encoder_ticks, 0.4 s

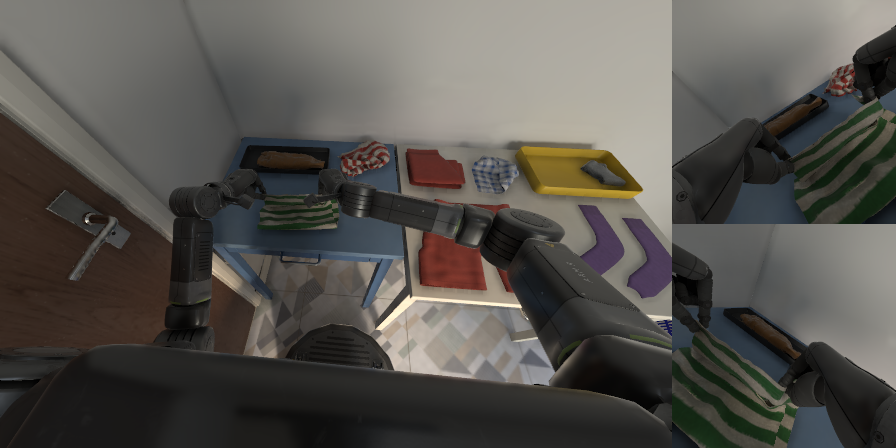R joints 63 17 -86 91 13 -49 80, 530 94 843, 21 32 -92, 90 30 31, 0, tips 6 55 118, 20 34 118, 6 47 62, -10 43 56, -22 41 51. L joints 9 15 9 112 30 -67 -4, 504 269 855, 30 -19 -94, -95 7 -31, 0, tips 15 -40 125, 16 -53 126, 6 -45 63, -10 -43 56, -22 -42 51. Torso joints 296. Base. Head 5 55. Camera 82 7 1373, 54 5 -84, 9 -100 0
2765,2240,1064,3081,2198,1493,2954,0,6,55,118,20,34,118,6,47,62,-10,43,56,-22,41,51,2153,2216,2149,3326,2394,1290,2000,0,15,-40,125,16,-53,126,6,-45,63,-10,-43,56,-22,-42,51,296,0,0,2048,2105,2672

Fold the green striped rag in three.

2701,2259,1072,3131,2049,1483,3006,0,19,78,106,24,17,105,7,45,63,-10,43,56,-21,41,51,2056,2194,2174,3372,2404,1398,1968,0,20,-79,104,25,-15,104,6,-45,63,-11,-42,56,-21,-42,51,296,0,0,2048,2105,2672
